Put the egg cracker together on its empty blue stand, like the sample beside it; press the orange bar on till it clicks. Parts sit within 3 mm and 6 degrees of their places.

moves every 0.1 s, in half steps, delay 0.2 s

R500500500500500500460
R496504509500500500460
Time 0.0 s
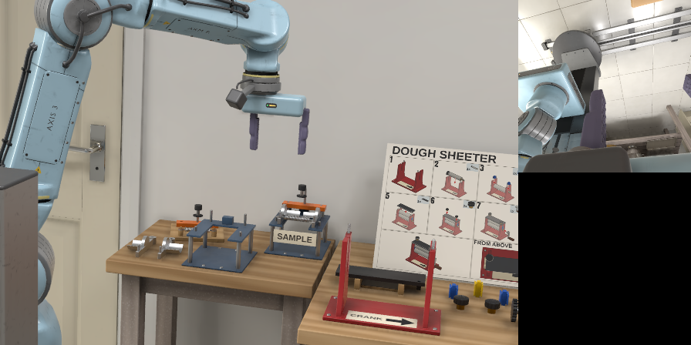C512 R507572611500600500598500479072e436516572

R487510522500500500460
R473520547500500500464
R459530571500498500500
R451538588
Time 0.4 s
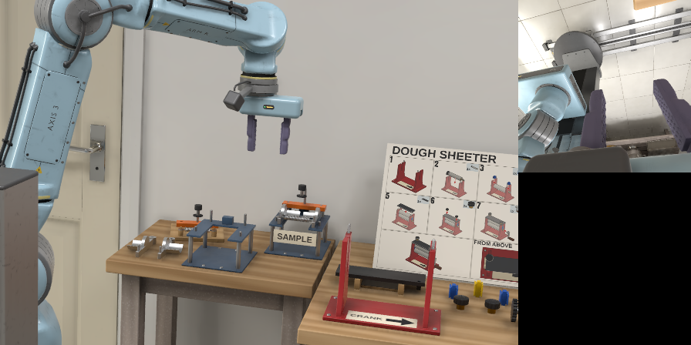C512 R506573614500600500598500479038e436516573

R450540590500498500500
R450542590
R448544591500498500500
R448546591
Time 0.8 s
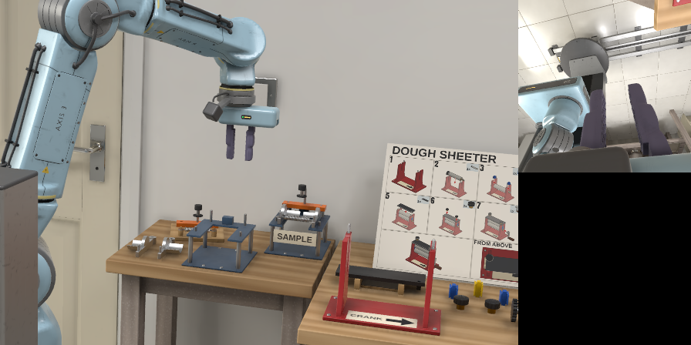C512 R496582633500600499598500480023e437517577

R450546590502498499500
R450546590502496499500
R450548590
R450550590501498502500
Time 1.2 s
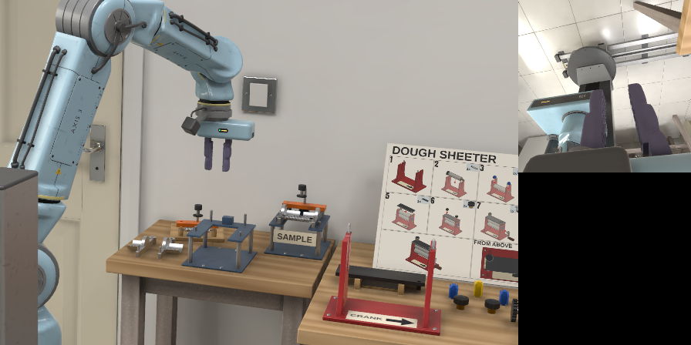C512 R483593655500600500598500482023e443520588

R450552590
R451552588500498500500
R451556586500496500500e523538568
R453560585e519542571
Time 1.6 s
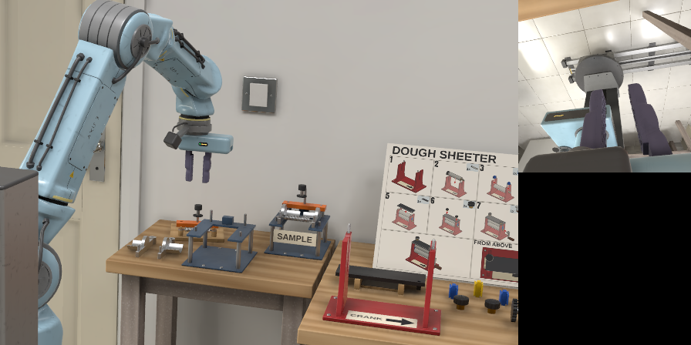C512 R474602672500600500599500483023e447525598

R454562583502498499500e512544575
R454564581e506548575
R457570578502498499500
R461578571
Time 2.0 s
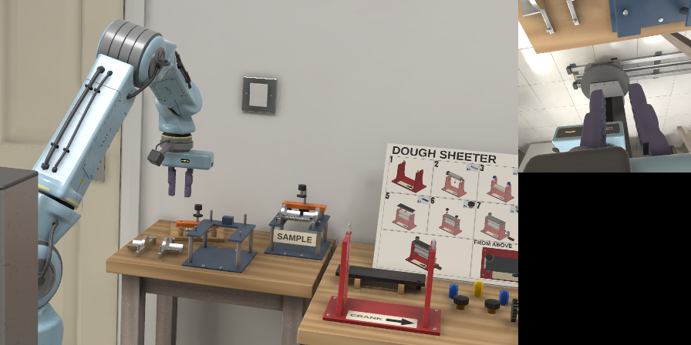C512 R464616691500600500599500486023e451534614

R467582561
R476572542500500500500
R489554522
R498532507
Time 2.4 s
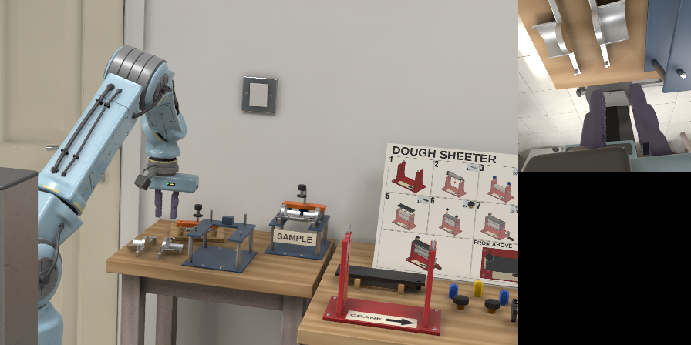C512 R456632706500600500599500486023e451546630

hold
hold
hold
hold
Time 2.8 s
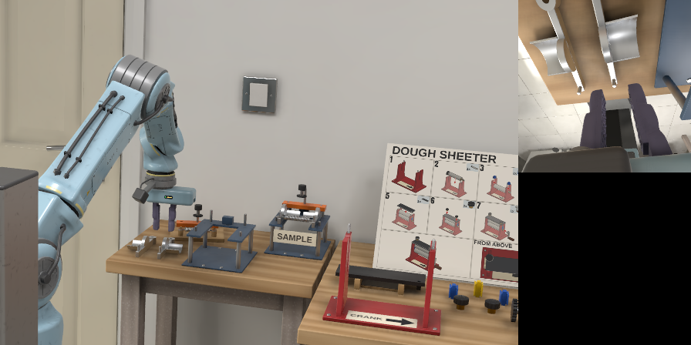C512 R456638707500600500599500486023e451551635

hold
R488508495500502500500
R479520491500504500500
R474538488500506500500
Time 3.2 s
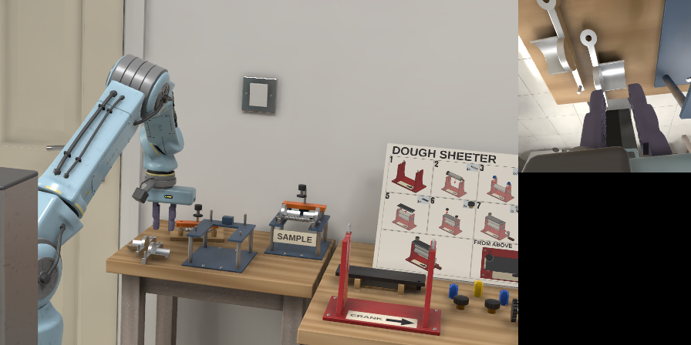C512 R456638707500600500599500486023e451550635

R476550490500506500500
R486548494500504500500
R498536499
R506522498
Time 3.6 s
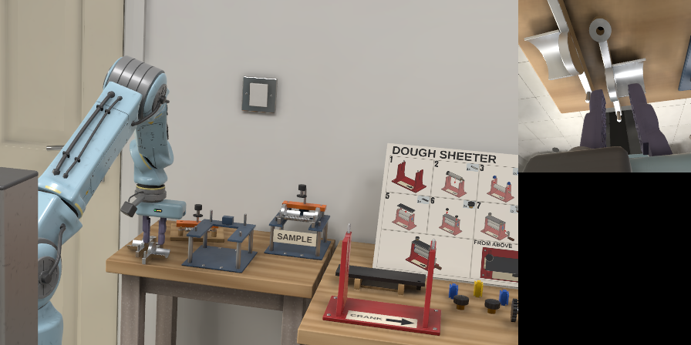C512 R450647705500600500598500482023e450551636

R508510498
R508502498
hold
hold
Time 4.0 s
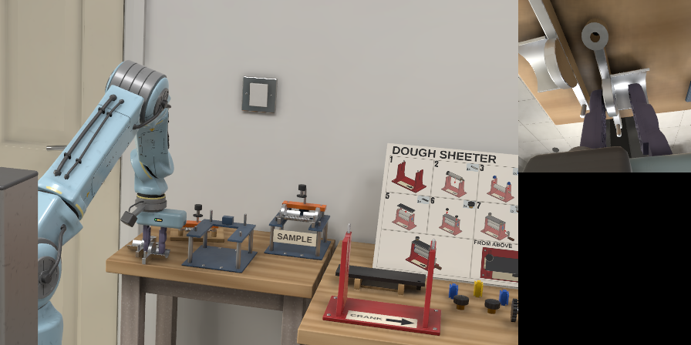C512 R451651705500600500598500482023e451553638

hold
R500500500500500500477
hold
hold
hold
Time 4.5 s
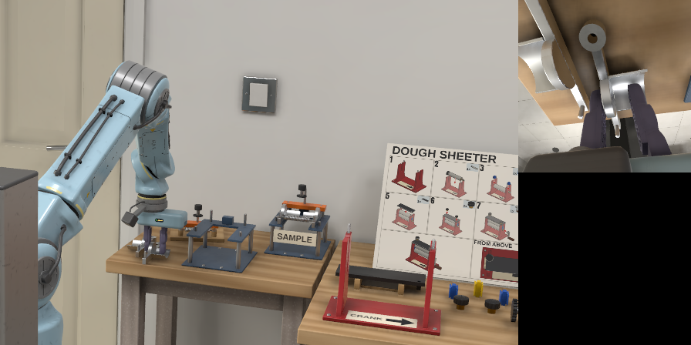C512 R452651705500600500598500482019e451553638

hold
hold
R500490500
R502472499
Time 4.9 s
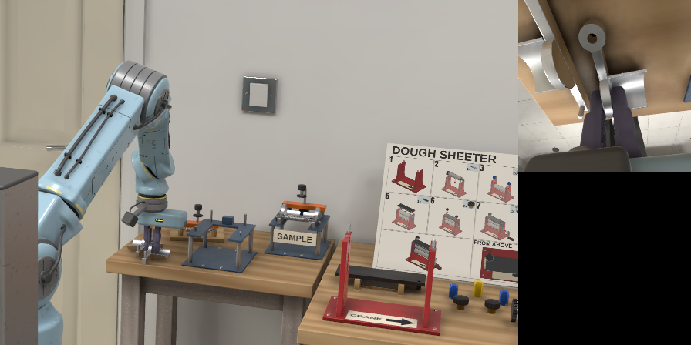C512 R452651705500600500598500482007e451553638

R515446502
R535422505500502500500
R556412508e517482472
R571412510500502500500e525490477
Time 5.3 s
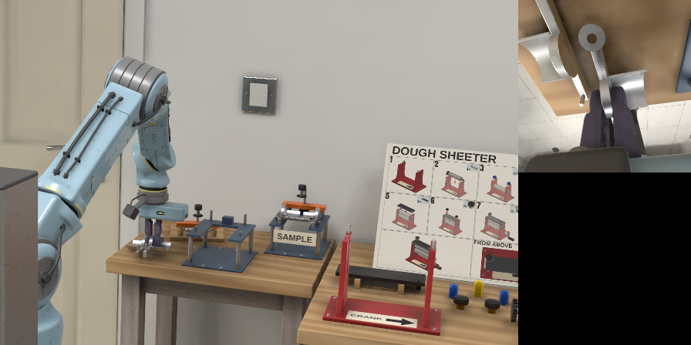C512 R453645705500600500598500482007e451551635

R584422510500502500500
R590436511500502500500
R579464510500502500500
R554498508500502500500
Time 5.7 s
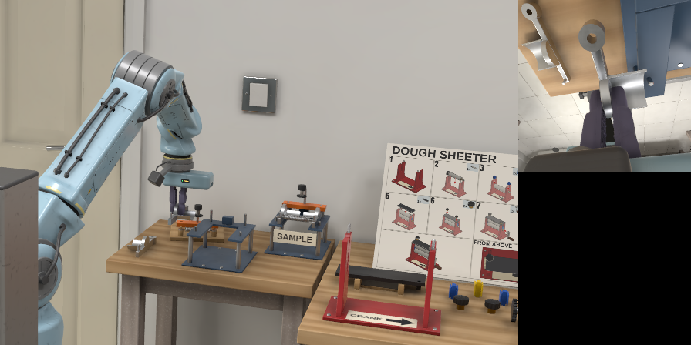C512 R470625707500600500598500480007e456549630

R526512505
R509508502
R502502499
hold
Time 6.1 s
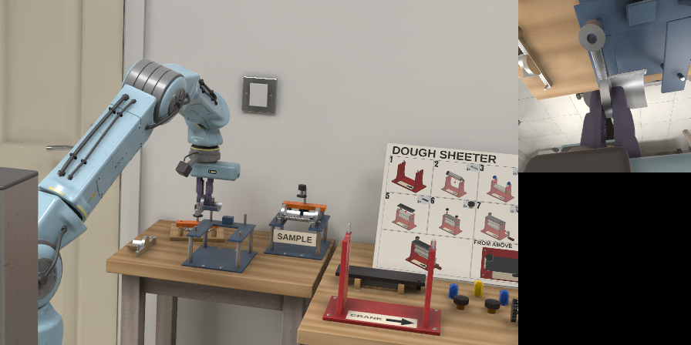C512 R480623708500600500598500479007e459552632

hold
R500506500500502500500
R500512500
R500510500501502502500
R500506500
